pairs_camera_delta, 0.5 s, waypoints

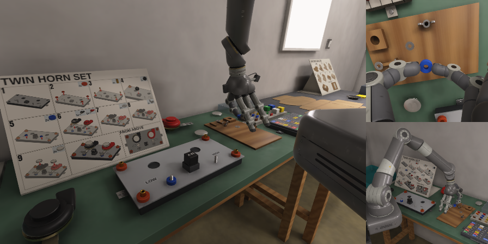R 236 -22 772, 19 89 43, 36 34 -87, 19, tips 0 -24 158, 30 114 166, 0 18 160, -30 110 168. Camera 327, 0 -93 -36

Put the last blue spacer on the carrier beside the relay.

position x=-68 y=+46 z=-120 rotation rx=-0.3 ry=-20.7 rz=-8.2 grip=-15 thumb thumb_x=+0 thumb_y=+3 thumb_z=-1 index index_x=+0 index_y=-6 index_z=+4 middle middle_x=+0 middle_y=-4 middle_z=-1 ring ring_x=+0 ring_y=-3 ring_z=+2
